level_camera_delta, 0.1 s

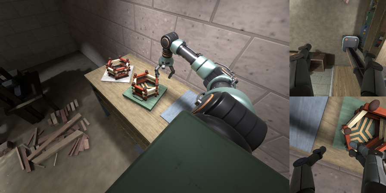R 131 501 603, 0 100 0, -96 0 29, 59, tips 0 -39 146, 12 37 146, -12 37 147. L -481 242 -94, 0 100 0, 71 0 71, 126, tips 0 75 145, 12 -74 147, -12 -74 147. Base. Head -45 50. Camera 1583, 0 77 64, 100 0 0

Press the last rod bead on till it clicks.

R541490523500500500501t500500500i500501500m500501501 L501500500 B500500500 E501500
